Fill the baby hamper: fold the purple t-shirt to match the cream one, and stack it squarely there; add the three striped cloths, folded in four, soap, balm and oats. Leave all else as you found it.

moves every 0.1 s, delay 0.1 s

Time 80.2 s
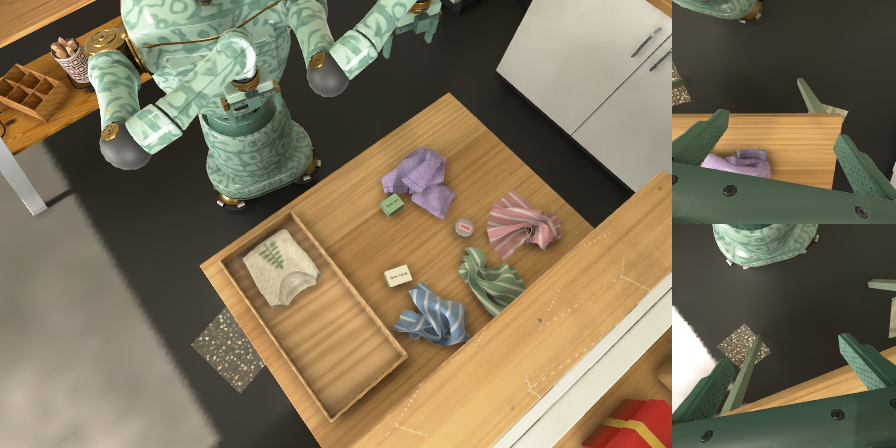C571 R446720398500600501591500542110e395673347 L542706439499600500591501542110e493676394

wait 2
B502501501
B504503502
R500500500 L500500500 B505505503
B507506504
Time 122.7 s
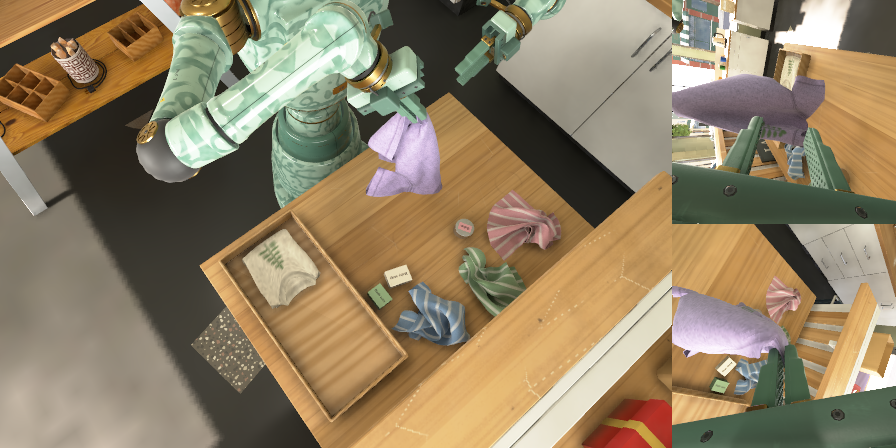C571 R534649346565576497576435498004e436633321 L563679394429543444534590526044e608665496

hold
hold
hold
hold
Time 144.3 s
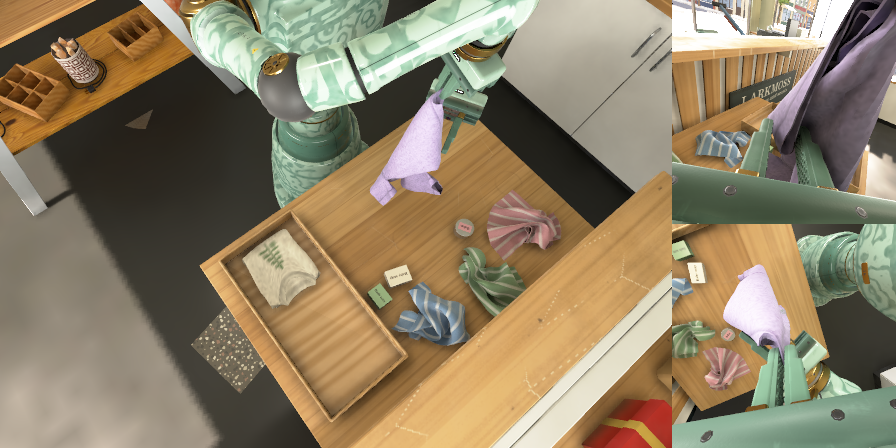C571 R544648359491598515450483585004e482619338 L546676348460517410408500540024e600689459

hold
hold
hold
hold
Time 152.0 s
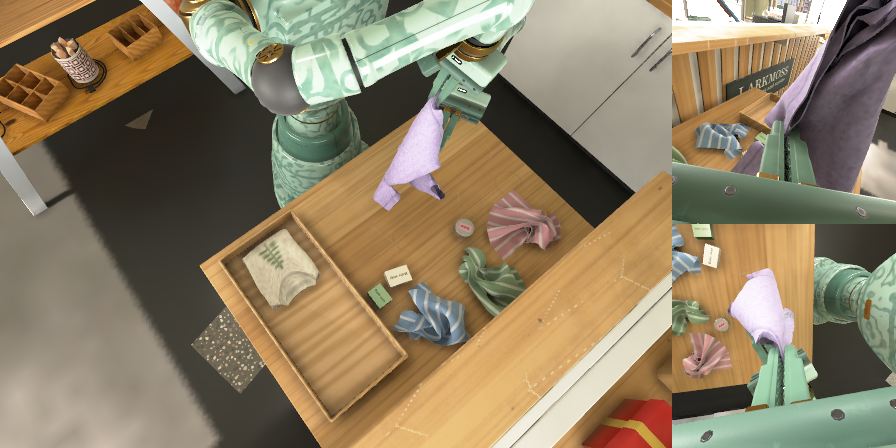C571 R542648357488599509424485563004e480615338 L547676348457525413410500544003e603684458

R494500496499484499500 L502498502504503498500
R494500496499484499500 L502498503504502498500
R494500496499484499500 L503498503503502498500
R495500496498484500500 L503497503503502498500
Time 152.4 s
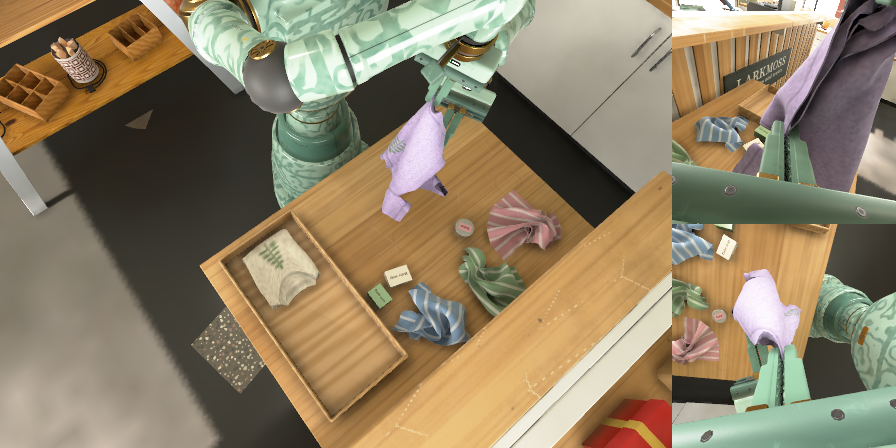C571 R539649355489599504409488541004e477613338 L548676350455531416412500548003e606678458

R495500496498484500500 L503498503504502498500
R494500496498484499500 L502498503504502498500
R494500496499484499500 L502498503503502498500
R494500496499484499500 L502498503503502498500
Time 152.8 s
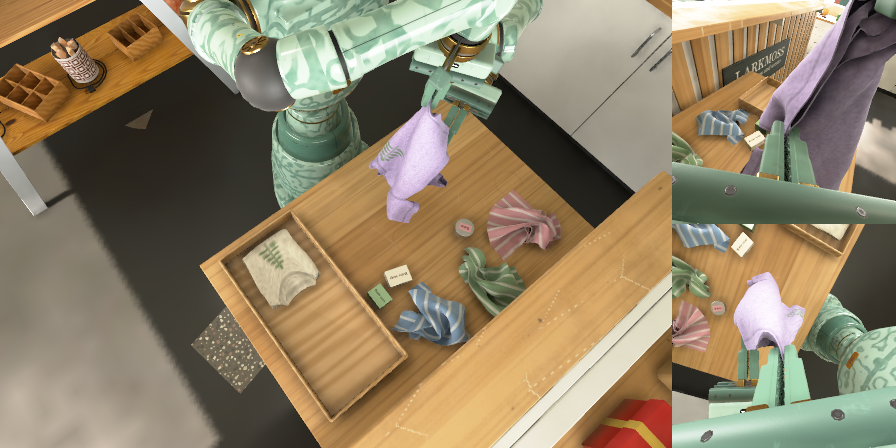C571 R537649353489599499403490521004e475612337 L549675351454536419413500550003e607675457

R495500497499483499500 L502498503504502498500
R495500497498484499500 L502498503504502498500
R495500497499484499500 L502497503504502498500
R495501496499483498500 L502497503504502497500
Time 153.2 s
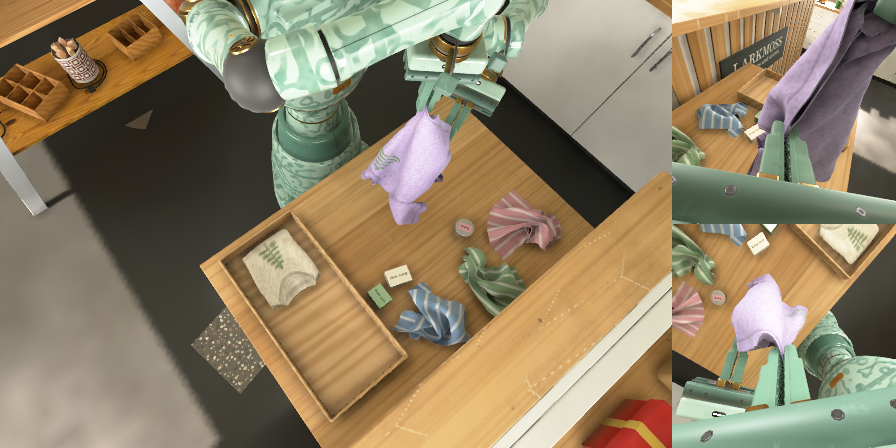C571 R535649351491599495400491497004e472611336 L550675352452542423415500553003e608671457

R495501496499483498500 L502498503504502497500
R495501497499483498500 L502498503504502497500
R495500497499483498500 L502498504504502497500
R495501497500483497500 L502497504504502497500
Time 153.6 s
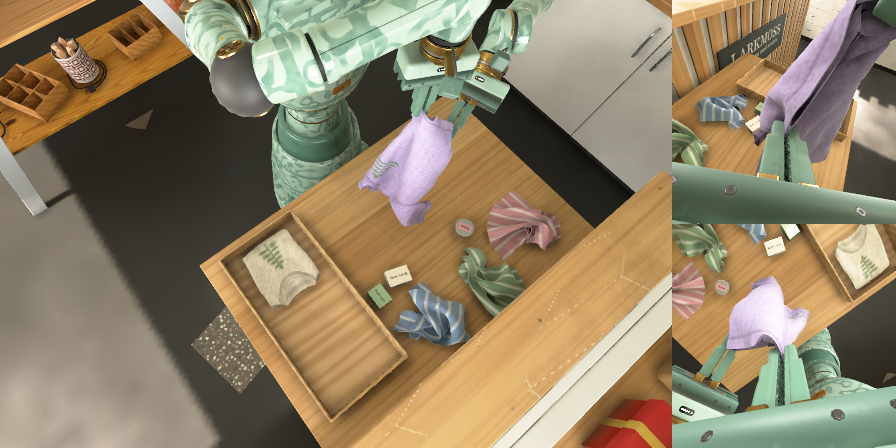C571 R533650349496600491405494469004e466611334 L551674353452549427417500555003e609667455

R495501497500483497500 L502497503505502497500
R495501497499483498500 L501497502505502497500
R495501497499483498500 L501497503504503497500
R495501498499483498500 L502497504504503497500
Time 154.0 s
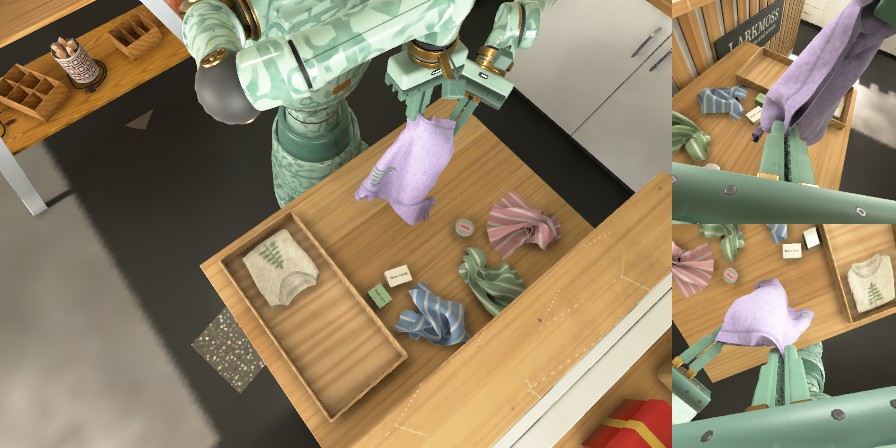C571 R531651348502600491414497449004e463612332 L552673354452555432418500558003e610663454

R495502498499483498500e490506494 L502497504504502497500
R495502497499484498500e491507494 L501497503504502496500
R496502497500484498500 L501496503504502496500
R496501498500483498500 L501496504505502497500
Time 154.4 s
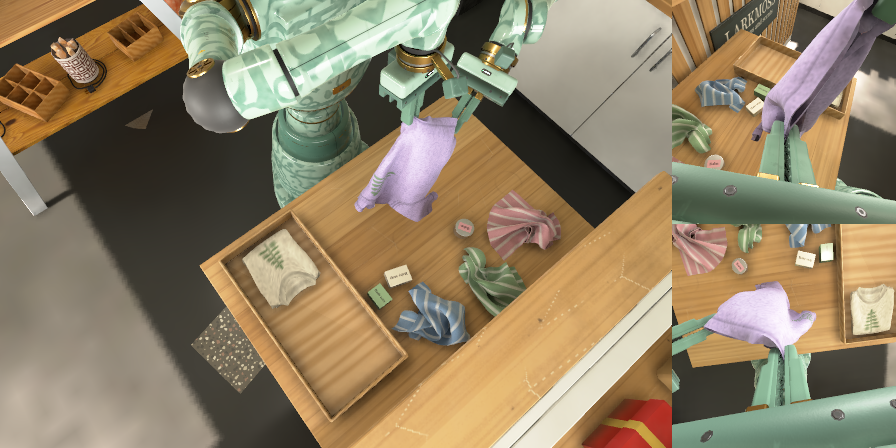C571 R529652347508599490431498427004e457614329 L553672356453562437421501561003e610658452

R496502498499483497500 L501496504505502497500
R496502498499483497500 L501496504504502497500
R496502498499483498500 L501497503504502497500
R496501498500483498500 L501496503504502497500
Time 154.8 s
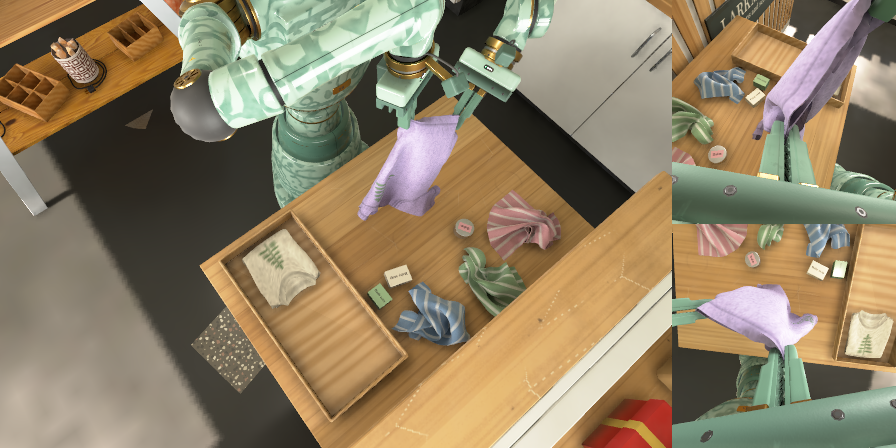C571 R528653345514599492452500412004e453616327 L553670357454568443422500563003e610654450

R497502499500483497500 L501496504505502496500
R497503499500483496500 L501495504505503495500
R497504498500483496500 L501495504505503495500
R498504498501484496500 L500494505505503495500
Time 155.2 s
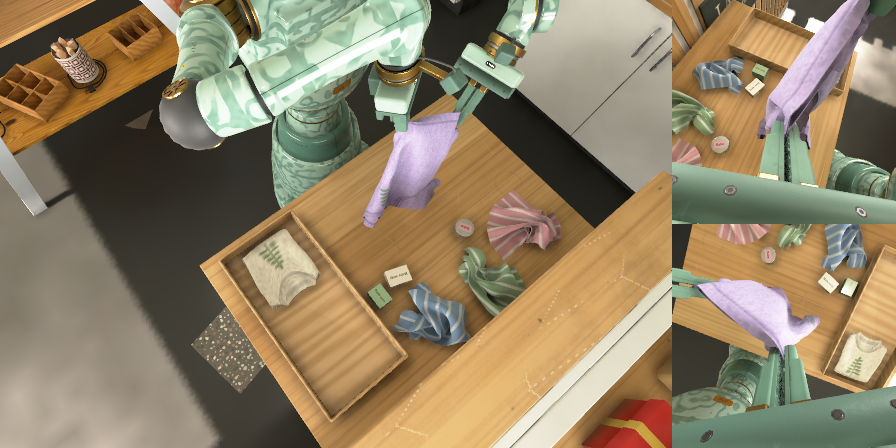C571 R527654345519598496473501404004e450619326 L554669358456573449424500566003e610651448

R498504499501484497500 L500494506505503495500
R498504499500483497500 L500494506504503495500
R498504499500483496500 L500493505504503496500
R497505498501483496500 L500493505505503496500
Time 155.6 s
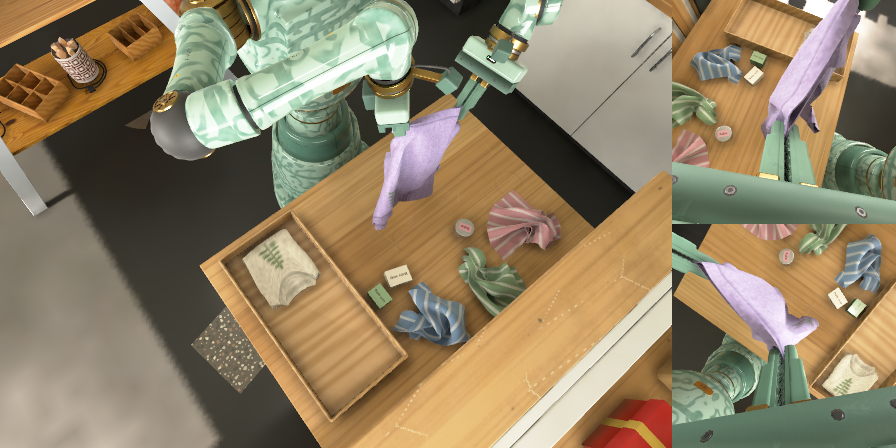C571 R526656344525597502501502400004e444623323 L554666361459580457428501569003e609644445

R497505498501483496500 L499493505505503495500
R498505499501483496500 L499494506505502495500
R498505500500483496500 L499494506505503495500
R498504500500483497500 L500494505505503495500
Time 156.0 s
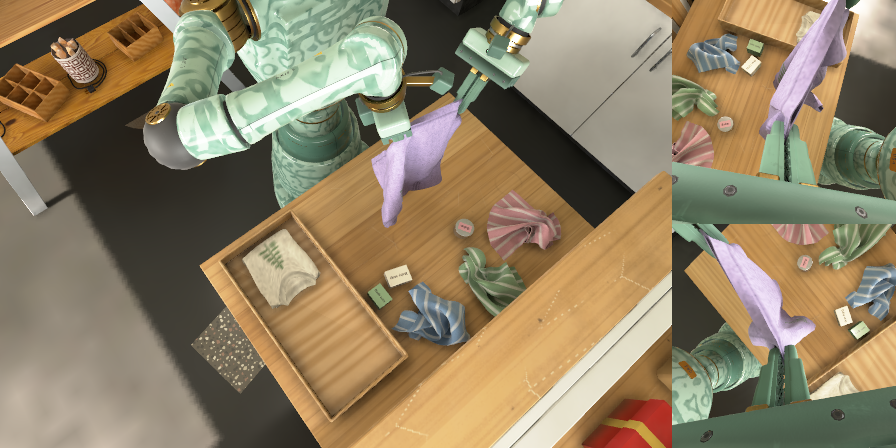C571 R525658343528595510523503403004e442626322 L554664363463585463430501572003e608639444

R498503499501483497500 L500494504505503495500
R499503500501484496500 L500495504505503495500
R499502500500484496500 L501496504504503495500
R498502501500484497500 L500497504504503496500
